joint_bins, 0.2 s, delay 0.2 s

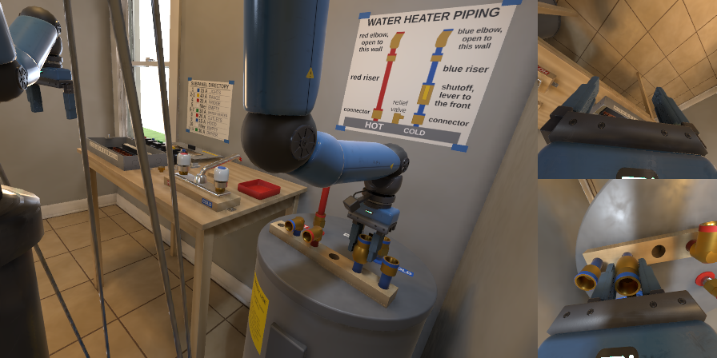R joints 49 -2 91 0 -89 -5, 308 -473 87, 0 0 -100, 69 72 1, 39. L joints 28 16 106 0 -115 -28, 475 429 290, 10 6 -99, 0 100 6, 94. Torso joints 832. Camera -224 -239 387, 96 3 -28, 7 -99 13

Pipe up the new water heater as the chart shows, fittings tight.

127 134 129 128 122 184 73 128 128 128 128 128 128 255 128
